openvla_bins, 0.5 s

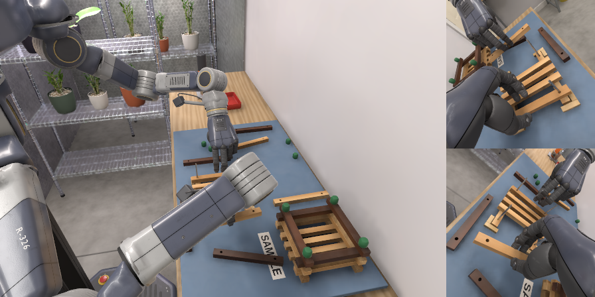R 13 156 645, 3 82 58, -17 -57 81, 12, tips 15 33 125, 24 58 126, 6 61 125, -10 40 63, -21 39 57. L -15 44 809, 3 83 56, -22 -54 81, 27, tips 15 -26 124, 24 -68 126, 6 -69 125, -10 -40 61, -22 -40 54. Base. Camera 586, -3 -81 -58

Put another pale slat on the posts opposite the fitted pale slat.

120 75 149 128 128 128 0 129 129 127 128 127 127 128 128 128 128 128 124 128 129 125 164 69 166 130 115 120 72 128 128 128 128 128 128 128 128 128 128 128 130 128 128 130 128 128 128
